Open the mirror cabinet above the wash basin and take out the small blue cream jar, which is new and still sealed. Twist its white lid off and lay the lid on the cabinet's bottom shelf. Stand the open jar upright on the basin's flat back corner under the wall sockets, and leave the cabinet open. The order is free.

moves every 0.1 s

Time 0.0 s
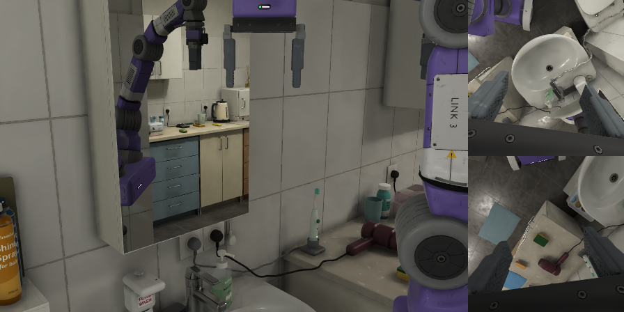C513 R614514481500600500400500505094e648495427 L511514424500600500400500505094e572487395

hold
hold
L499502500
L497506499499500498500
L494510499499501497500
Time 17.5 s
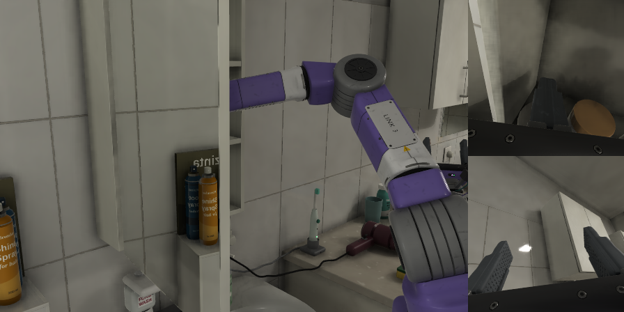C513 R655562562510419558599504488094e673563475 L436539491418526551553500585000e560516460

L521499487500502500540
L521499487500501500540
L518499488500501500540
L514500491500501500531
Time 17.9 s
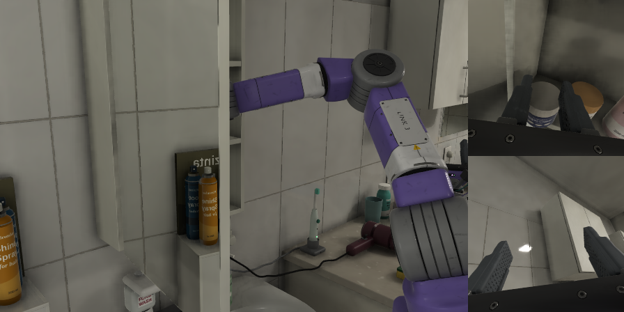C513 R655562562510419558599504488094e673563475 L446538485419525553555500583044e567513459

L508500495
hold
hold
hold
hold
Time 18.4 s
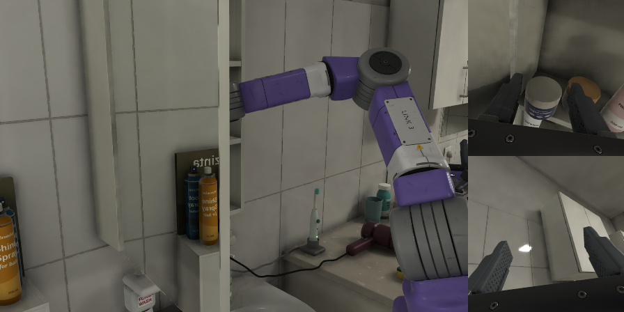C513 R655562562510419558599504488094e673563475 L448538484420525554556500583060e569513459

L496507503
L492514505
L490514507499501500500
L490509507
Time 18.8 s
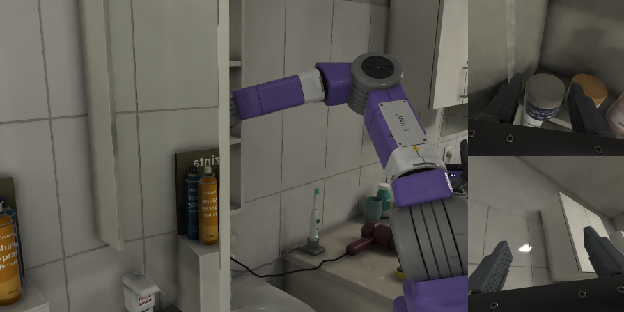C513 R655562562510419558599504488094e673563475 L445542486420526554556500583060e566515461

L490505507
L491503507
L494502504
hold
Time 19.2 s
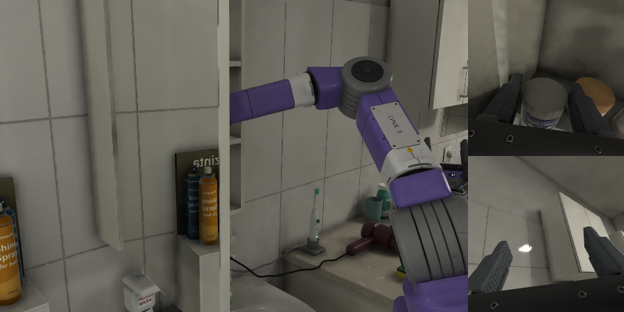C513 R655562562510419558599504488094e673563475 L441544488420526554556501583060e562517462

hold
L500499500500500500460
L500500500500500500460
L500500500500500500460
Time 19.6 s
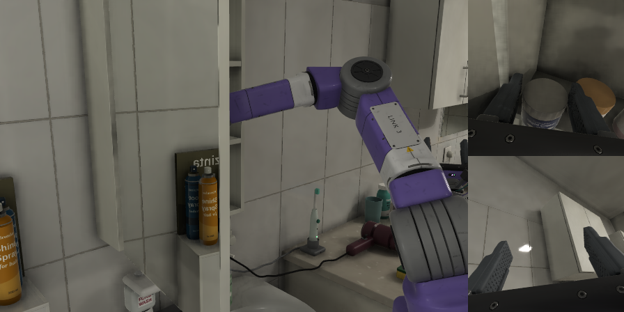C513 R655562562510419558599504488094e673563475 L441544488420526554556501583060e562517462

hold
L500500500500500500460
L500500500500500500490
L500500500500500500490
L500500500500500500490
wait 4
L506496496
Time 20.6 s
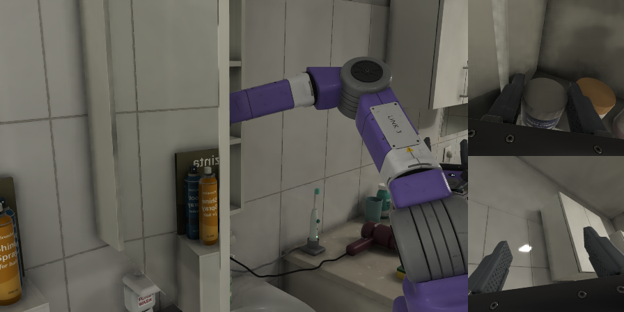C513 R655562562510419558599504488094e673563475 L441544488420526554556501583055e562517462

R498500499 L513493491
R488500495500497501500e502501500 L522493485
R475500491500494502497e503504500 L530495481
R462500487500491502500e503507500 L537497484499501499500
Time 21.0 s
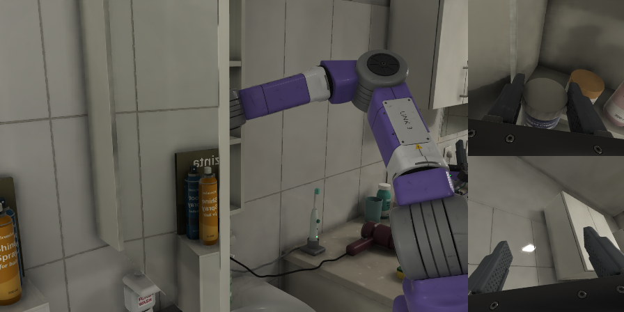C513 R649562560509419558600505492094e673563475 L450541482420526554556500583055e570514460

R452500484500489501495e501508500 L541500493498502497500
R450499483500488501500e498509500 L543501508496505495500
R449499483500488502500 L544503522494507494500
R448500483500487502500 L543505530493507493500
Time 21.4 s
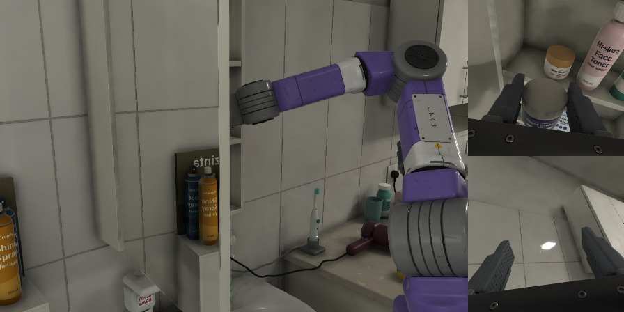C513 R629562553501420560599508509089e672566476 L468542484426534558562501579055e586510455

R446499482500487501496 L542504532493507493500e531498488
R448500482500488501500 L542503532493508493500e527500489
R449500482500488502500 L543503532493508493500
R449500483499488502500 L543504532493508493500
